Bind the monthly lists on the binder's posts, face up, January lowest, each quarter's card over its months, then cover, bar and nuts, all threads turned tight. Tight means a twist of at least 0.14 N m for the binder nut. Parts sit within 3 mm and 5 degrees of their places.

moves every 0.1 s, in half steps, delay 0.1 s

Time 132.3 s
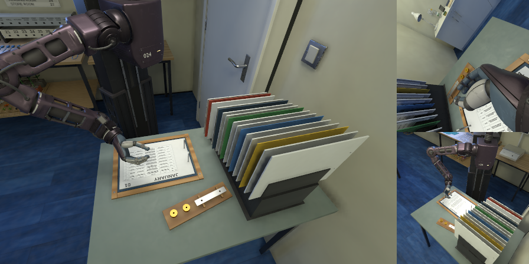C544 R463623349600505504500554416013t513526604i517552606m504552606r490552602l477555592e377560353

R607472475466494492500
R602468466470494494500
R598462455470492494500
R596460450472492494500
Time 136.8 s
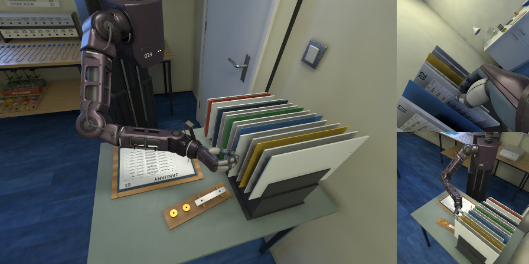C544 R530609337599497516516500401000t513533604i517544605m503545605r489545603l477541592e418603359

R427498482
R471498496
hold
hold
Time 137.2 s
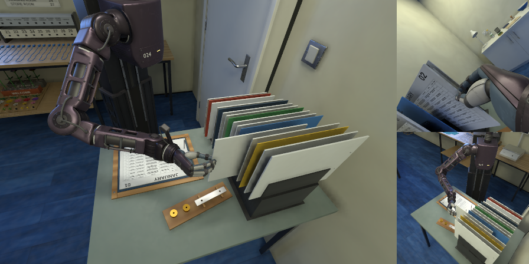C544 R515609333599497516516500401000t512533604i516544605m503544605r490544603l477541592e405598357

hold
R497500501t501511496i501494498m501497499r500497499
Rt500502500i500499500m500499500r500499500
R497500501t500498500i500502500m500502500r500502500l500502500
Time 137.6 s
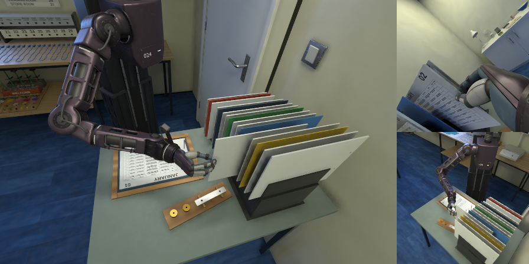C544 R515609333599497516516500401000t512532604i516544605m503544605r489545603l477541592e405598358

R502498501499498497500t500497500i499504500m499504500r500504500l499504500
R520498504496490489500t500495499i499507499m500507499r500507500l500508500
R542500509491482481500t500495500i500506500m500506500r500507499l501509500
R554504512490478478500t500498500i501504500l500509500
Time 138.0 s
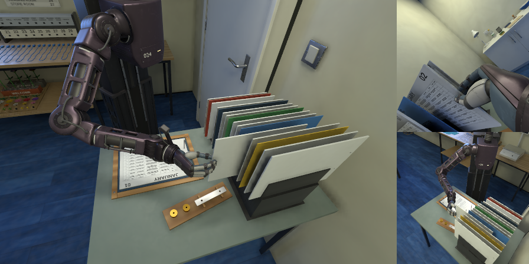C544 R516609333598494519519498402007t512529604i516548605m503548605r489548603l476544592e406599359

R556504516490476478500l500506500
R556502516488474477500i501501500l500504500
R552502516488476477500
R534500513493484486500i501500500r500499500
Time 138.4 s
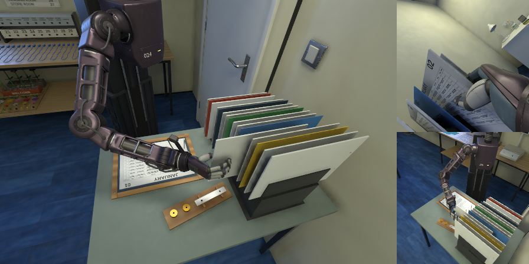C544 R527609336592481535533487407013t512527604i517552605m503552605r489553602l477553592e420601358

hold
hold
hold
R499498502
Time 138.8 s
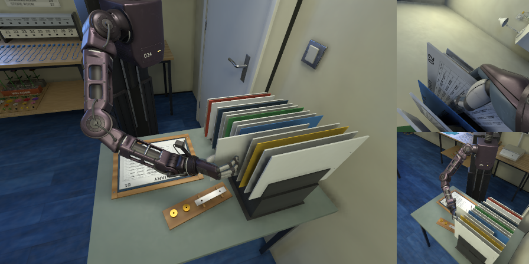C544 R531609337587476542539482410013t512527604i518552605m503552605r489552602l477554592e427600357

hold
hold
R499498502498500499500
hold
hold
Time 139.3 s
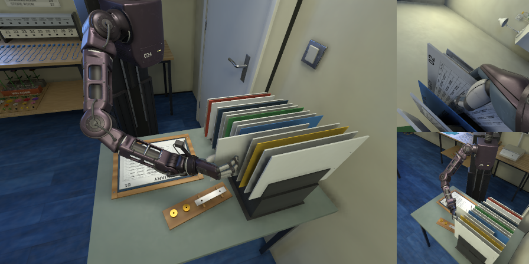C544 R531609337588476542539482410013t512527604i518552605m503552605r489552602l477554592e427600357

hold
R503498503t500502500i500497500m500496500r500497500l500497500
Rt500503500i500496500m500495500r500496500l500495500
R503498503t500503500i500496500m500495500r500495500
R503498503t500503500i500496500m500495500r500495500l500495500
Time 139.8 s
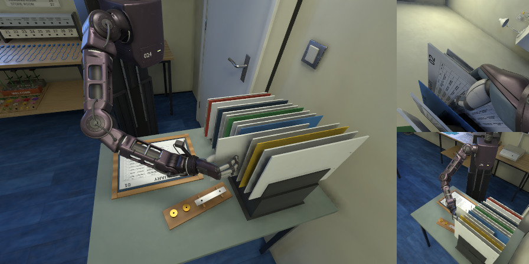C544 R531609337587476542539481410009t512528604i518550605m503549605r489550602l477552592e427600357

R505498504t500503500i500496500m500495500r500495500l500495500
Rt500503500i500495500m500495500r500495500l500495500
R505498504t500502499i500499499m501499499r500495500l500495500
R497496501t501507497i499497498m501499498
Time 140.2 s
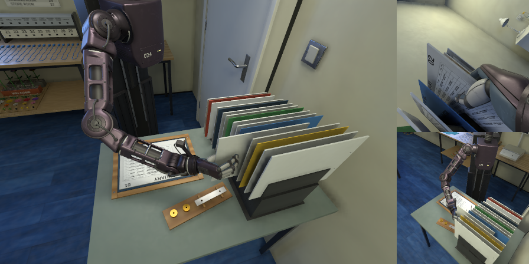C544 R532609338588476542538481410002t512531604i518546606m503545606r489544602l477546592e427600357

R470486494t502512496i499494497m501498498
R435478483m500497498r501498499
R406478476t502511496r501497499
R394484474t501511496i500493498m500496499l500499500
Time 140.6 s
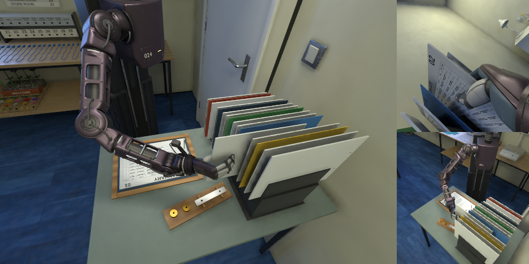C544 R526607336588477542538481410000t513532604i517546605m504545605r489542602l476543592e421598355

R391492470r500498499
R393496471i500493497
R391498470r500498499
R390498472
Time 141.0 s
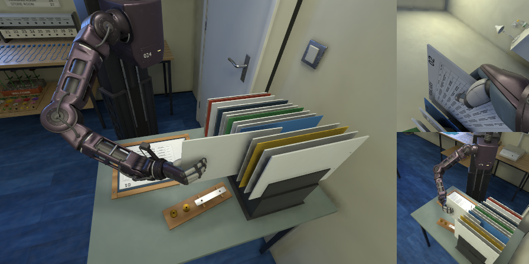C544 R504605329588477542538481410000t512532604i518546605m503544605r489541602l476542592e404590352

R393498475503498499500
R400500480506498501500
R415506496514500502500
R431510514522502505500
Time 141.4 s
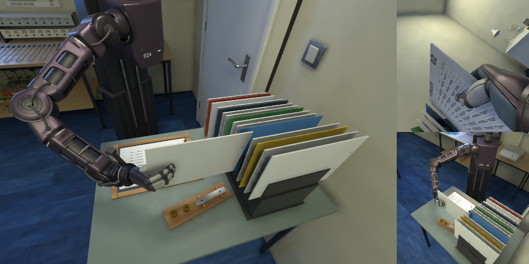C544 R482605324588477542539483409000t513532604i518546605m503543605r489540602l476542592e391580351

R447514532532502507500
R458516543535502509500
R462520547539502510500
R464520548539502510500
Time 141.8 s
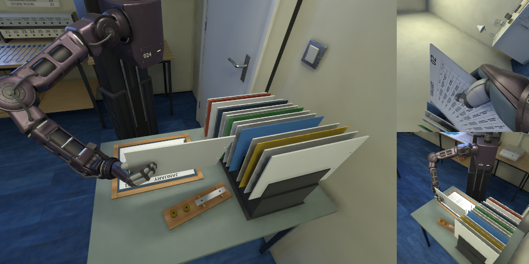C544 R470608328590474536538504407000t513532604i518546605m503544605r489540602l476542592e383571352

R464518548539500510500
R464518548539500510500
R464518548537502510500
R464518548537502510500
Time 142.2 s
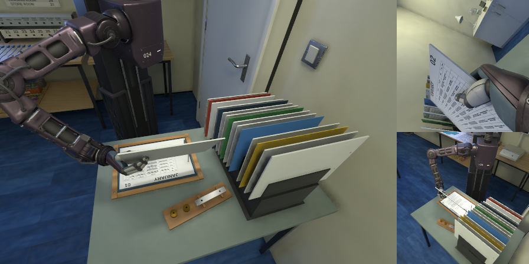C544 R462612337592473527535532412000t513532604i518546605m503544605r489540602l476542592e380563352

R465520546539502510500
R466522544539500510500
R468524543539500510500
R472524540536502511500
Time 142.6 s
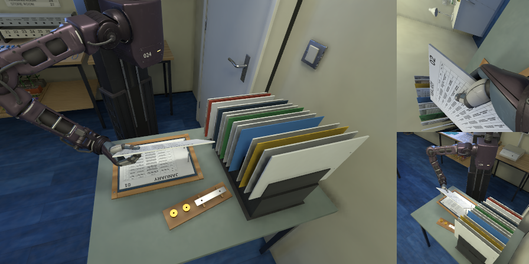C544 R455617346595474518530558424000t513532604i518546605m503544605r489541602l476542592e378558351

R470526539538502512500
R470526539539502510500
R470528539539502510500r501497499
R470528539539502510500
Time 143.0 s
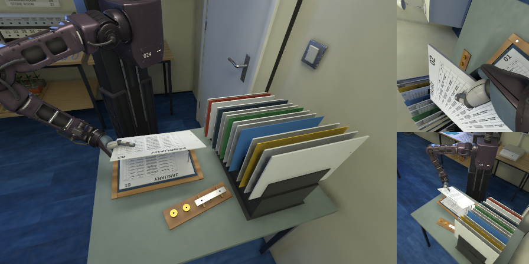C544 R448622354597478510523578442000t513532604i518546605m503544605r489541602l476542592e378555351

R474532535539500510500
R481538529537500510500
R488548519536502511500
R495552511533502510500
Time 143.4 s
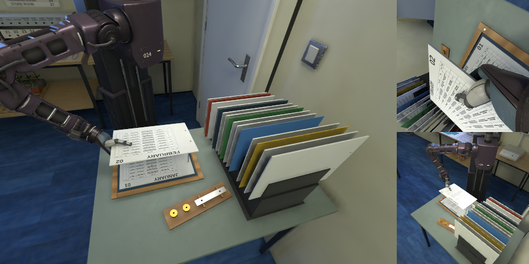C544 R442630361599484504516592465000t513532604i518546605m503544605r490541602l476542592e377555352

R499536506521500507500
R501514503
hold
R502498501501500498500
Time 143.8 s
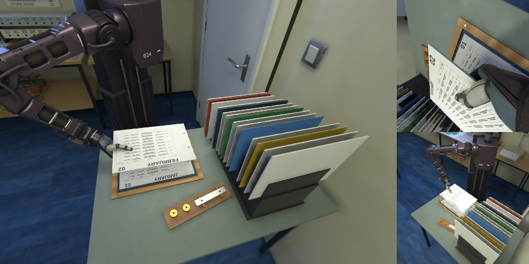C544 R441637362599489501511597480000t513533604i518546605m503544605r490541602l476542592e377558353

hold
hold
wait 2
R504500502
hold
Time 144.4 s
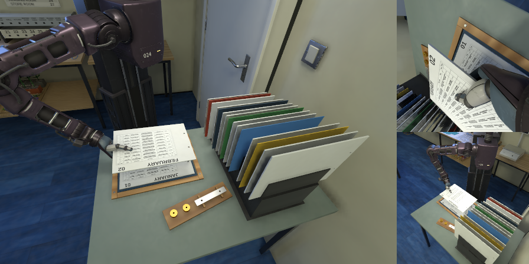C544 R441637362599489501511597480000t513533604i518546605m503544605r490541602l476542592e377558353

hold
R504498502
hold
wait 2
R499510502
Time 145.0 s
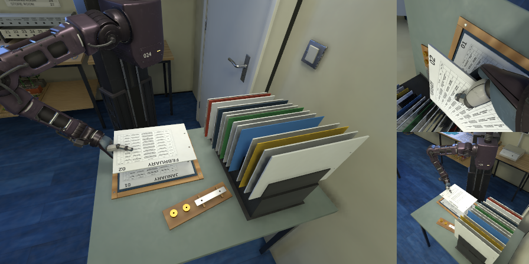C544 R442637362599489501511597480000t513533604i518546605m503544605r490541602l476542592e377559353

R499520502498502499500i499493498r501496498
R499524502497502501500
R501522503
R501522503
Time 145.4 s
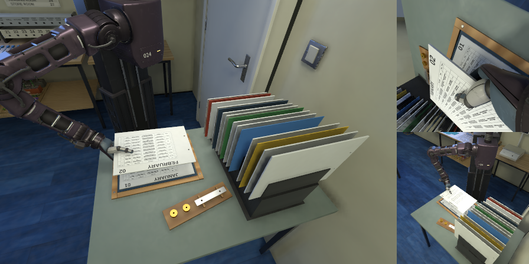C544 R441641362599489500511597479000t513533604i517546605m503544605r490541602l476542592e376562354

R503520503
R502512501
hold
hold
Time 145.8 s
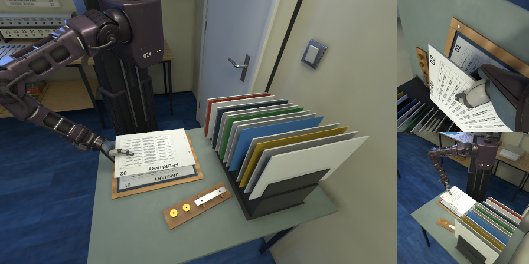C544 R441645362599489500510597479000t513533604i517546605m503544605r490540602l476542592e376566355

hold
R498518499500500504500t500505498i500496498m500499499r500498499
R494534499500500511500t499500500i500499500m500499500r500499500
R488534497502502516500t500498500i500502500m500502500r500502500l500502500
R480524496506502520500t500496500i500504500m500505500r500505500l500505500
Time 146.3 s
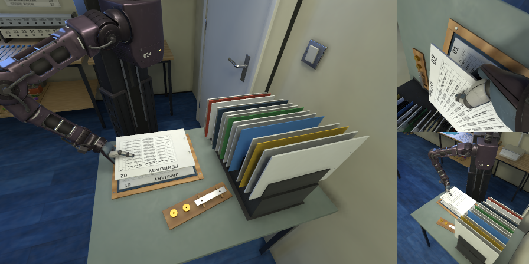C544 R441648362600493500507597479001t513531604i517547605m503544605r490540602l476542592e376567355

R472512494507502525500i500505500m500505500r500505500
R466506492508502527500t500498500l500504500
R461504490504502526500r501501500
R457504488500500524500r501500499
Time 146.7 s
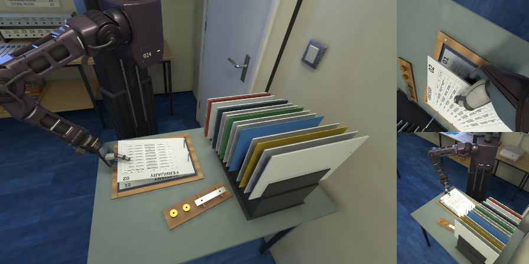C544 R435652360600509499491598483010t513528604i517552606m503549606r489547603l476546592e376563354

R455504487498500521500
R454504486495500515500r500499499
R452502486495500511500r500498499
R454500486499500508500
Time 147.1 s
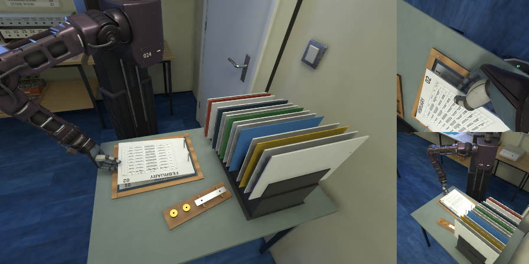C544 R426654357597523498477596482010t513528604i517552606m503550606r490548602l476547592e377558353

R471500492m500503500r500503500l500505500
R490500498r500506500l500506500
Rt500499501m500502500l500506500
Rr499503500
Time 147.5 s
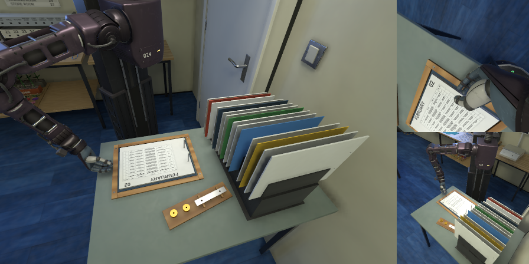C544 R419654355596526498474595482011t513528604i517552606m503552606r490549602l476551592e377556352

hold
R502476501493496497500
R500436500480490491500
R503408499470484489500
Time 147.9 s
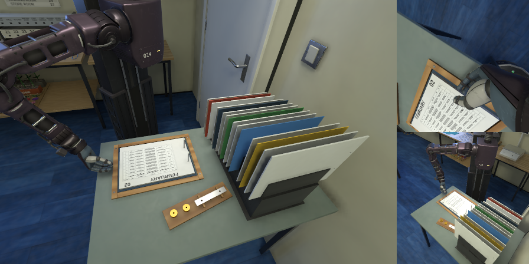C544 R419652355597525499475595480013t513527605i517552606m503552606r489552602l476554592e377555352

R512402497466482487500
R533410495467482486500e513442495
R559424491469482486500e506454501
R582436488471482487500
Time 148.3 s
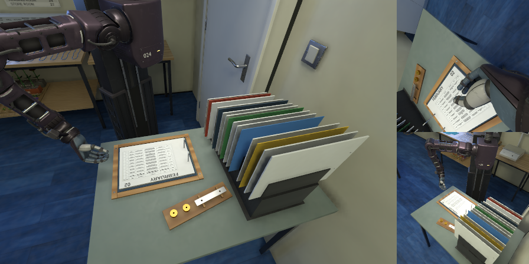C544 R422634355598518505486589458013t513527605i517552606m503552606r489552602l476554592e380542350

R596444485471484487500
R602450486471484487500
R607452485471484487500
R605452484472484488500
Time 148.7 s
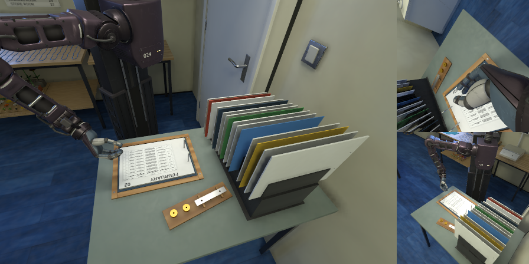C544 R440622352598512514499579439013t513527605i517552606m503552606r489552602l476554592e381537350

R605450484472484488500
R606450487472484488500
R604454486471486487500
R601464489471490487500
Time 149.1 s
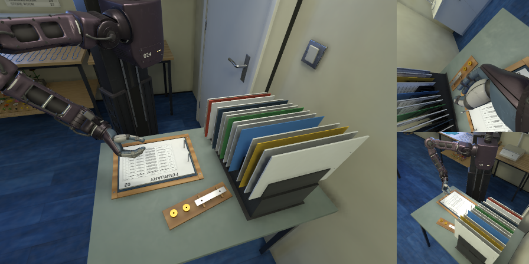C544 R461612349597507523513565425013t513527605i517552606m503552606r489552602l476554592e380540350

R596478494468494488500
R593494501466500487500
R589512506464504487500
R587524510464508487500
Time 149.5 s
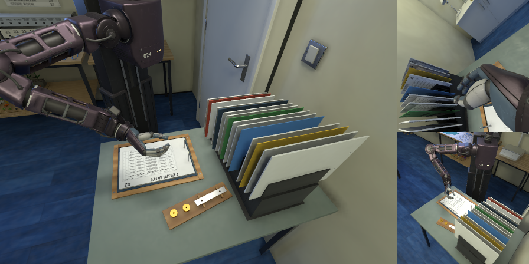C544 R481606347596504527522545414013t513527605i517552606m503552606r489552602l476554592e381557350

R586528513464510487500
R591526517467510486500
R595524522469510486500
R601522529470508489500
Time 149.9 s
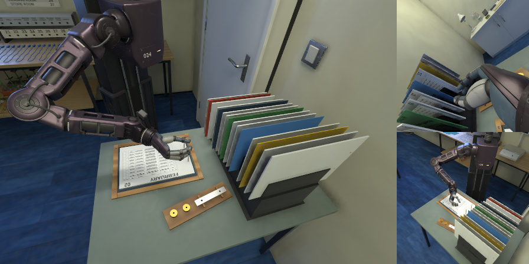C544 R499611349598500521521521404013t513527605i517552606m503552606r489552602l476554592e390585354

R604520532474508491500
R584514528481506494500
R545508517
R511502505498500499500
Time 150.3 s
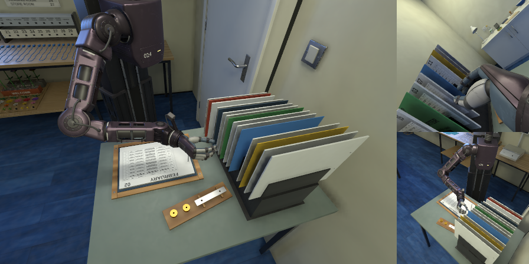C544 R519615354599497516516501401013t513527605i517552606m503552606r489552602l476554592e408604362

hold
hold
hold
hold
